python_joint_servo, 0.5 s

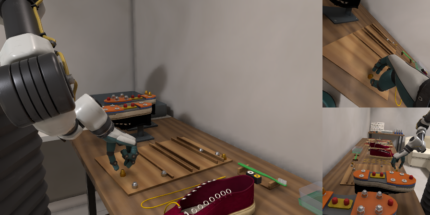R joints -57 29 127 -24 -58 85, 152 -375 48, 0 0 -100, 68 -73 0, 22, tips 15 28 124, 24 65 125, 6 65 125, -10 40 66, -21 39 59. Torso joints 419. Base. Camera -602 -577 418, 97 10 -24, 10 -99 -1
arm.servo_j([-0.993, 0.510, 2.215, -0.424, -1.006, 1.492])
arm.gripper.move(0.022)
arm.move_thumb(0.015, 0.028, 0.124)
arm.move_index(0.024, 0.065, 0.125)
arm.move_middle(0.006, 0.065, 0.125)
arm.move_ring(-0.010, 0.040, 0.066)
arm.move_little(-0.021, 0.039, 0.059)
torso.move(0.419)
base.move(0.000, 0.000, 0.000)

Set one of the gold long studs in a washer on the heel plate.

arm.servo_j([-0.970, 0.490, 2.196, -0.421, -0.998, 1.469])
arm.move_index(0.024, 0.066, 0.125)
arm.move_ring(-0.010, 0.040, 0.065)
